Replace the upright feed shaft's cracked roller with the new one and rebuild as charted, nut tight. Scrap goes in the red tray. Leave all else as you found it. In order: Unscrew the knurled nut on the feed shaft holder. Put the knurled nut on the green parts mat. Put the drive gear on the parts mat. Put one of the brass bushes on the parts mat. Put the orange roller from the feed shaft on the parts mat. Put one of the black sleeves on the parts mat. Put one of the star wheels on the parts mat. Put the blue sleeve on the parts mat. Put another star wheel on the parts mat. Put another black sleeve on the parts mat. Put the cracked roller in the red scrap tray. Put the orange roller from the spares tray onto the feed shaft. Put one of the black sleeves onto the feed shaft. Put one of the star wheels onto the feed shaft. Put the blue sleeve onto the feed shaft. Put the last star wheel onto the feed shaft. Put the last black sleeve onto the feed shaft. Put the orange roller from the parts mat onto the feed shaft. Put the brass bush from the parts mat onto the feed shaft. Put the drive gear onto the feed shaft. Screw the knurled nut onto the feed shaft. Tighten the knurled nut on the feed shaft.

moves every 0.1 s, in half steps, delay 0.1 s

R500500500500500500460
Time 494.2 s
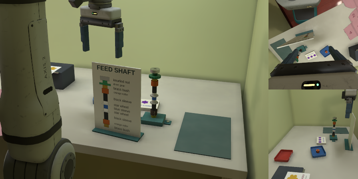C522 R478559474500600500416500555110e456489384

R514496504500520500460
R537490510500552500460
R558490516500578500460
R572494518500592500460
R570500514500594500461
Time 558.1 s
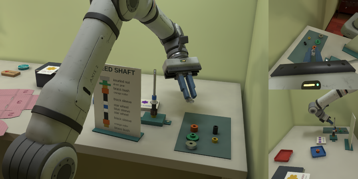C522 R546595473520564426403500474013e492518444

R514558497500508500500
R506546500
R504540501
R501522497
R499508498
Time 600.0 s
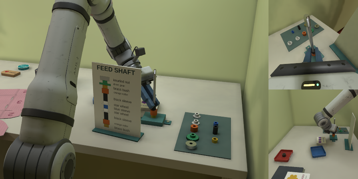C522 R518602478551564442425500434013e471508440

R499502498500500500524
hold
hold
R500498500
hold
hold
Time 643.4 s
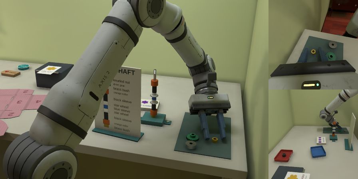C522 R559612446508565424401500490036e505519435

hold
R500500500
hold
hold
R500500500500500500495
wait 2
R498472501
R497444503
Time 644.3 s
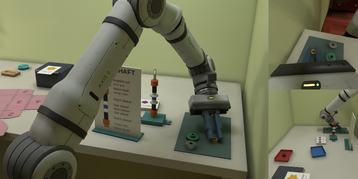C522 R559612445508564424401500489014e505519435

R485420512500494500500
R473410520500488500500
R461408528499484498500
R454412533499484498500
R448420539498484501500
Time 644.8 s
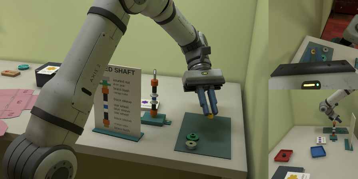C522 R554592449514565425402500482014e495509430

R442426545499482503500
R437434549500474500500
R433440552500468500500
R430450554500466500500
R429458558500466500500
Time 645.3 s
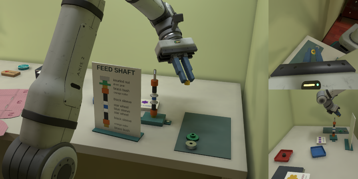C522 R538573462530564430408500460014e479502426

R427466559500466500500
R432474555500468500500
R450494540500478500500
R470512525501488502500
R487516511
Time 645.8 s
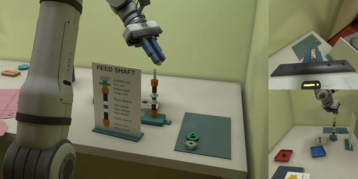C522 R520565476550564441423501436014e468499425

hold
R500500500500500500500
hold
R500500500
R500506500
R500510500
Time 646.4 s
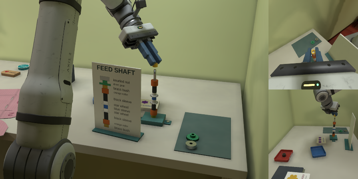C522 R518567477550564442425500434014e467499426

R499510498
R499508498
R500508500
R500510500
R500508500
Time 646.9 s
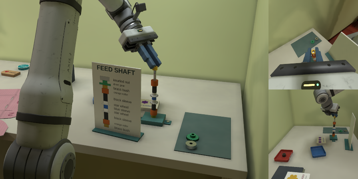C522 R518570477550564442425500434014e467500427

hold
hold
hold
R500522500
R500544500
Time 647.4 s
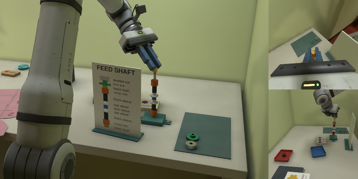C522 R518571477550565442425500434014e468500427

R500540500
R500524500
hold
hold
hold
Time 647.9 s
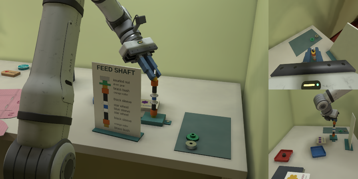C522 R518578477550564442425500434014e468501430

R500500500500500500522
hold
hold
hold
hold
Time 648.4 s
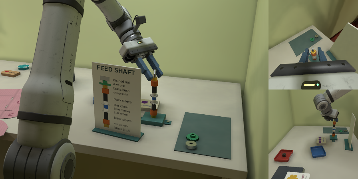C522 R518578477550564442425500434036e468501430

hold
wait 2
R481500519
R471500539
R496500550500508500500
R537502547500518500500
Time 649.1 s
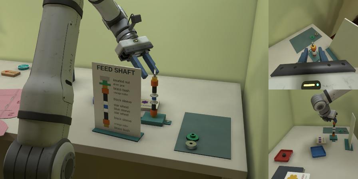C522 R514578483550564442424500435036e467503432

R569510529500526500500
R583518508500530500500
R581528478500534500500
R571540459500540500500
R555546443499542498500
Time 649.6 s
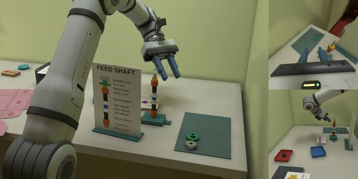C522 R533583485532564430409500458036e480514444

R540550431499540498500
R527550423500538500500
R520550421500536500500
R516550423500532500500
R513548426500530500500
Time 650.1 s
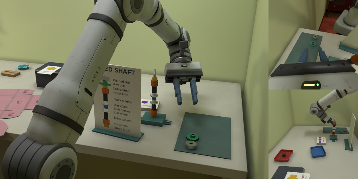C522 R542597466505564423400500493036e494517442

R509538440500524500500
R507526459500516500500
R504514480502508499500
R501506491500504500500
hold
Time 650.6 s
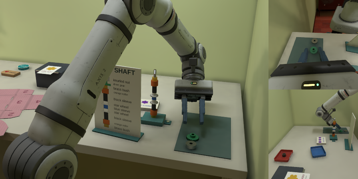C522 R544605454492564424400500510036e500517437

R500500500
hold
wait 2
R499512490
R497526480
R497528478
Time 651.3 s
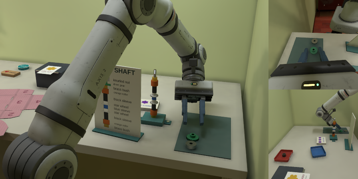C522 R544606454492564424401500510036e500518437

R497522484500500500474
R499512490
R501506496
hold
hold
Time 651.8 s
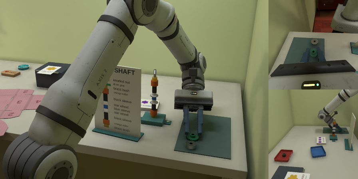C522 R544611450492564424401500510021e501518437

hold
hold
R500500500502500499495
hold
R500500500500500500500
hold
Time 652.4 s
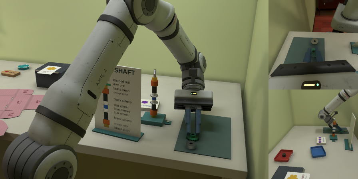C522 R544611450492565424401500510014e501518437

R500494500
R498472501
R496446501
R494420506500494500500
R489402512500488500500
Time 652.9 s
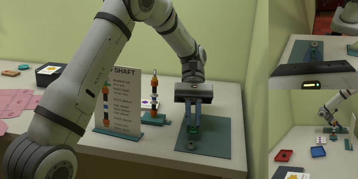C522 R543603450493564424400500510014e499515435

R484396516500486500500
R482396517498484501500
R480398522498482501500
R475402526500480500500
R465410535500470500500
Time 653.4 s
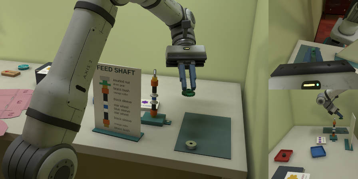C522 R539575455504564424400500494014e488506428

R458424544500460500500
R449454555500450500500
R443482562500444500500
R442498566499444498500
R445504561500450500500
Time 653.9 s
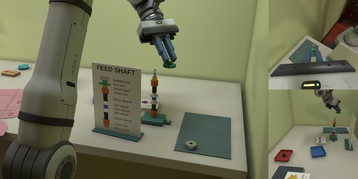C522 R526562469536564433412500453014e474500425

R460514543501466502500
R477522525500482500500
R491518511500492500500
hold
hold
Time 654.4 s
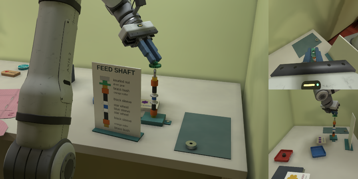C522 R518565478551564442425500434014e467499426

hold
R500506500
R500510500
R500510500
R500510500
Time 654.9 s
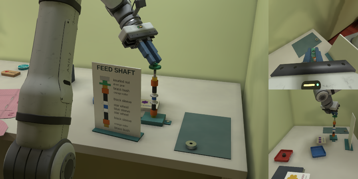C522 R518567478551564442425500434014e467499426

R499510498
R500510500
R500506500
hold
hold
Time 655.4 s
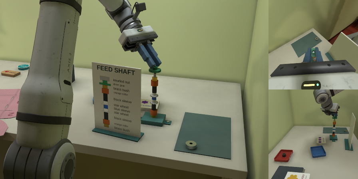C522 R518569478551564442425500434014e467500427

hold
R500520500
R500536500
R500528500
hold
hold
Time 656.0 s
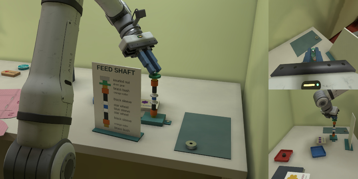C522 R518574478551564442425500434014e468501428

R500502500
R500502500500500500522
hold
hold
hold
hold
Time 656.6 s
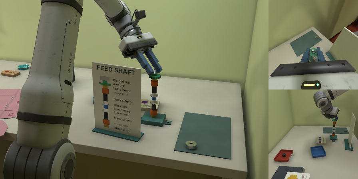C522 R518574478551564442425500434029e468501428

hold
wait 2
R482498521
R469498538501500502508
R476498529506502504500
R499494504511502509500
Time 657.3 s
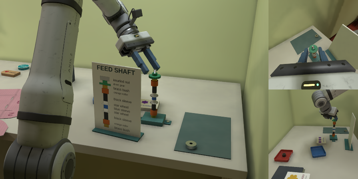C522 R514574482550565443425500434038e467502431

R530490475520504514500
R551488453526504521500
R567488435534506524500
R569492430537506528500
R565508429540506531500
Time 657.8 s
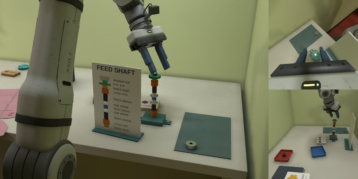C522 R523572474537582456422501437044e470496417

R558524429542506530500
R549540428536506526500
R542556431525506519500
R529574437520504514500
R518586441517502513500
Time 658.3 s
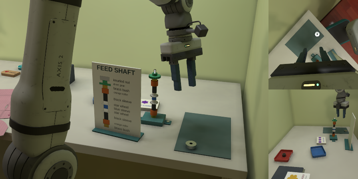C522 R538580455512598485419501442044e472492400

R509590446515502512500
R503590454514502510500
R500574464511502507500
R500550475508502506500
R500528487
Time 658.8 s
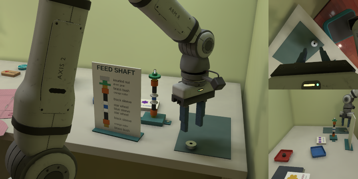C522 R541603442502600498417500444044e477492398

R500512494
R499502498
hold
hold
R500516500
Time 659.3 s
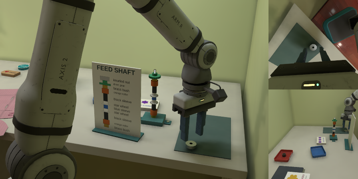C522 R541607440500600500417500444044e479493398

R500530500
R500534500
R498528501500500500477
R498518501
hold
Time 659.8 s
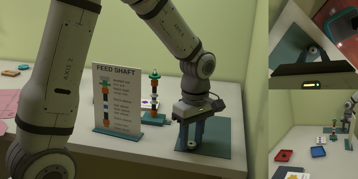C522 R541614440500600500417500444039e483494400

R500502500
hold
hold
R500500500500500500493
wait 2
R500472500
R498442505500496500500
R486418522500476500500
